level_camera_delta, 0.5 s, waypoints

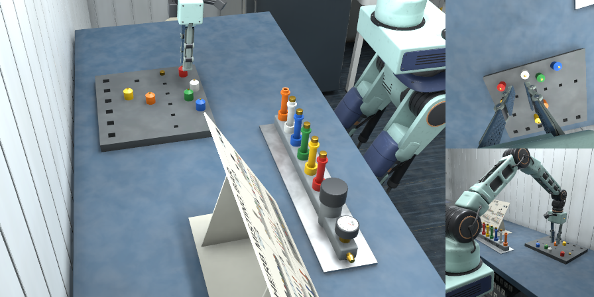R -102 730 1300, -8 100 -2, 21 0 -98, 28. Base. Camera 834, 0 62 78, 100 1 0

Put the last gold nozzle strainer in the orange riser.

R429532562499499503500 B501500500
